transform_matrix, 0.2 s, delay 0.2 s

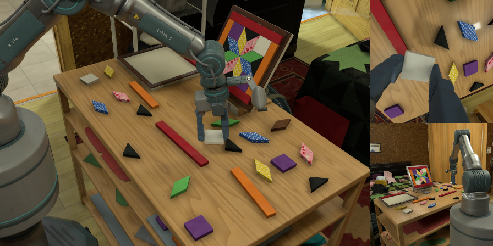R 455 -538 107, 12 -16 -98, 62 -76 20, 54. Base. Camera -303 -1046 840, 60 52 -61, 66 -75 2
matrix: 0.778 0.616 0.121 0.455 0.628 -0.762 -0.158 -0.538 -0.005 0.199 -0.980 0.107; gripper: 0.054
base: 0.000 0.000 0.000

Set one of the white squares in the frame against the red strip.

matrix: 0.698 0.702 0.141 0.523 0.716 -0.683 -0.141 -0.443 -0.003 0.199 -0.980 0.108; gripper: 0.050
